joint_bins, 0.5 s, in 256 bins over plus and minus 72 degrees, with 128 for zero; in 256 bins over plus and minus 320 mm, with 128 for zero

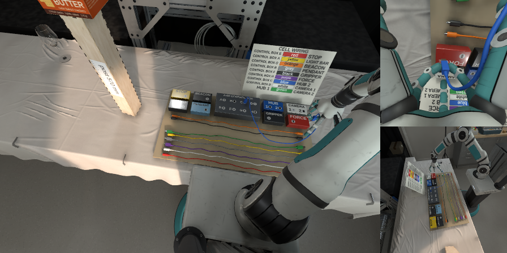R joints 36 43 93 3 42 -81, 541 -343 128, 6 0 -100, 74 67 5, 113, tips 0 -118 127, 110 -36 130, 9 12 145, -35 49 147, -9 -5 141. Torso joints 663. Base. Camera 6 195 870, 46 8 -88, 17 -99 0

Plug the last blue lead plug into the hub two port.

115 123 121 128 143 64 158 128 128 128 128 128 128 128 128 128 128 128 128 128 128 128 128 128 128 128
